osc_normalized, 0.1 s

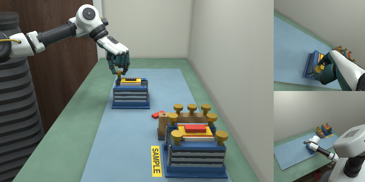R 440 -428 123, 0 0 -100, 70 -71 0, 13, tips 15 27 124, 16 64 125, 7 45 64, -10 42 57, -22 42 52. Base. Camera 128 -1157 398, 43 80 -41, 88 -47 -1

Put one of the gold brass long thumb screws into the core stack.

[0.002, 0.000, -0.001, 0.000, 0.000, 0.000, 0.66, -0.035, 0.012, 0.000, 0.032, -0.011, 0.000, 0.000, 0.000, 0.008, 0.000, 0.000, 0.000, 0.000, 0.000, 0.000, 0.000, 0.000, 0.000]
